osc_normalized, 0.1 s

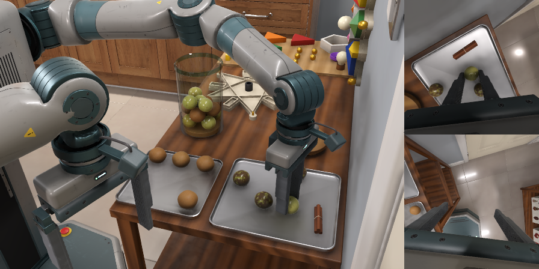R 605 -222 166, 0 0 -100, -27 -96 0, 128. L 786 117 30, 0 0 -100, -20 -98 0, 37. Base. Camera 925 -511 636, -39 73 -56, 90 44 -5

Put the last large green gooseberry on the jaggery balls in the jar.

[0.000, 0.000, 0.000, 0.000, 0.000, 0.000, -1.00, 0.001, 0.000, 0.018, 0.000, 0.000, 0.000, 0.45, 0.000, 0.000, 0.000]
